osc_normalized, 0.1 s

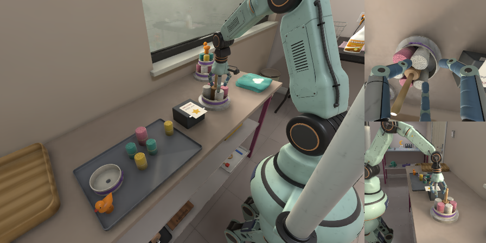R 471 -216 149, 7 -11 -99, 43 90 -7, 64, tips 0 -39 147, 35 20 146, -35 20 147. Base. Camera 9 504 595, 56 -52 -64, -71 -71 -5

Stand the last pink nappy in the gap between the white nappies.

[0.010, 0.066, 0.015, -0.007, -0.013, 0.000, 0.05, 0.000, -0.019, 0.000, 0.012, 0.005, 0.007, -0.013, 0.007, 0.000, 0.000, 0.000, 0.000]
